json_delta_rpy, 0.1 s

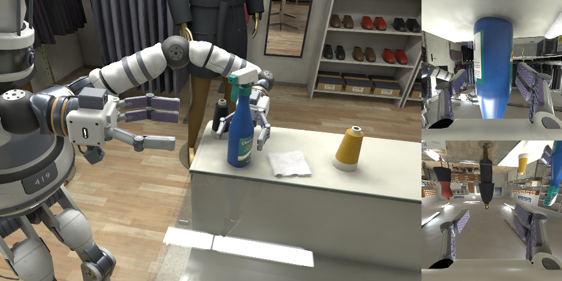R 493 46 254, 83 55 -11, -55 83 0, 89. L 494 315 80, 16 -94 -31, 99 17 0, 97. Camera 766 -275 507, -43 71 -56, 85 53 2

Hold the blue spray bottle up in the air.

{"left": {"position": {"x": 0.4, "y": -0.6, "z": -0.1}, "grip": 0.48}}
